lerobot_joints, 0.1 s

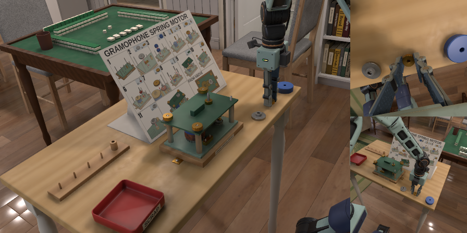R joints 24 34 -29 113 24 39 -52, 327 -334 24, -1 -1 -100, -27 -96 1, 25. Torso joints 279. Camera 189 698 611, 36 -77 -53, -92 -37 -10
{"j1.pos": 24.3, "j2.pos": 33.9, "j3.pos": -28.9, "j4.pos": 113.3, "j5.pos": 24.3, "j6.pos": 38.7, "j7.pos": -52.4, "grip.pos": 18, "t1.pos": 279.1}

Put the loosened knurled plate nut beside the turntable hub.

{"j1.pos": 24.3, "j2.pos": 33.9, "j3.pos": -28.9, "j4.pos": 113.3, "j5.pos": 24.2, "j6.pos": 38.7, "j7.pos": -52.4, "grip.pos": 31, "t1.pos": 279.2}
